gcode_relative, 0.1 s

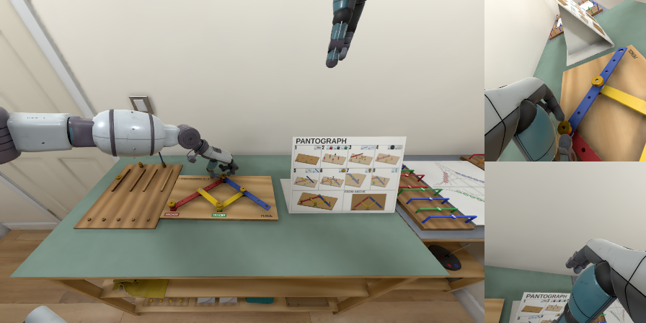R 689 -14 528, 0 0 -100, 99 -11 0, 119, tips 21 -14 152, 30 130 154, 6 130 155. L 682 299 43, -2 -2 -100, -64 77 -1, 15, tips 24 -33 133, 26 -83 135, 9 -55 93. Base. Camera 210 30 571, 72 27 -63, 35 -94 0

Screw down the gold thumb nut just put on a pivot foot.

T2 G91 G1 X-0.4 Y0.4 Z-0.5 A0.0 B0.0 C-0.2 S8.2
T2 M100 (thumb) 0.0 -1.0 0.0
T2 M100 (index) 0.0 1.0 0.0
